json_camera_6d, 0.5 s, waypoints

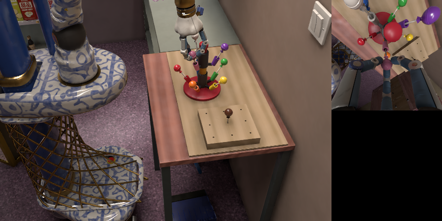R 91 -195 1223, 16 75 64, 49 50 -71, 22, tips 0 -19 146, 16 10 146, -17 10 146. Base. Camera 916, -4 -73 -69
{"arm": {"position": [0.091, -0.195, 1.223], "rotation": [0.855, -0.432, 0.286, 0.492, 0.502, -0.712], "gripper": 0.022, "thumb": [0.000, -0.019, 0.146], "index": [0.016, 0.010, 0.146], "middle": [-0.017, 0.010, 0.146]}, "base": [0.000, 0.000, 0.000]}

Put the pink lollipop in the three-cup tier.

{"arm": {"position": [0.091, -0.195, 1.223], "rotation": [0.855, -0.433, 0.286, 0.492, 0.503, -0.711], "gripper": 0.026, "thumb": [0.000, -0.022, 0.146], "index": [0.017, 0.011, 0.146], "middle": [-0.019, 0.011, 0.146]}, "base": [0.000, 0.000, 0.000]}
